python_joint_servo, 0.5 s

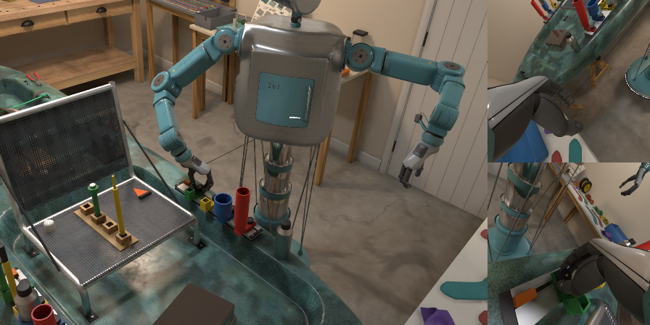R joints 13 50 -35 96 85 -64 -75, 326 -255 29, 0 0 -100, -1 100 0, 21, tips 14 27 124, 25 62 126, 6 64 125. L joints 28 87 -30 104 95 -69 -26, 363 459 246, -24 20 -95, -73 61 31, 40, tips 15 -19 124, 24 -74 125, 6 -74 126. Torso joints 465. Base. Camera 1652 123 1066, -82 -14 -55, -21 98 6
right.servo_j([0.230, 0.880, -0.619, 1.677, 1.477, -1.124, -1.317])
right.gripper.move(0.021)
right.move_thumb(0.014, 0.027, 0.124)
right.move_index(0.025, 0.062, 0.126)
right.move_middle(0.006, 0.064, 0.125)
left.servo_j([0.482, 1.520, -0.525, 1.812, 1.651, -1.206, -0.459])
left.gripper.move(0.040)
left.move_thumb(0.015, -0.019, 0.124)
left.move_index(0.024, -0.074, 0.125)
left.move_middle(0.006, -0.074, 0.126)
torso.move(0.465)
base.move(0.000, 0.000, 0.000)

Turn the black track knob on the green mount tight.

right.servo_j([-0.251, 0.721, -0.262, 2.020, 0.614, -0.845, -0.066])
right.gripper.move(0.003)
right.move_thumb(0.020, 0.040, 0.121)
right.move_index(0.022, 0.055, 0.123)
right.move_middle(0.006, 0.057, 0.122)
left.servo_j([0.484, 1.513, -0.525, 1.809, 1.645, -1.210, -0.458])
left.move_thumb(0.016, -0.020, 0.124)
left.move_middle(0.006, -0.073, 0.125)
torso.move(0.466)
